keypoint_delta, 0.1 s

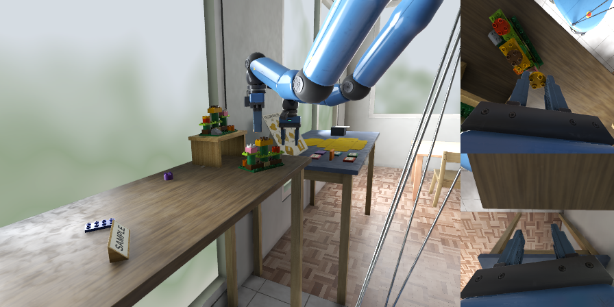R 270 236 1287, 0 100 0, -94 0 34, 50. L 95 127 1007, 0 100 -1, -11 -1 -99, 30. Base. Camera 1198, -1 21 98, 100 4 0

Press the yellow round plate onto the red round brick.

R500500500 L535498537506500532496499472 B500500500
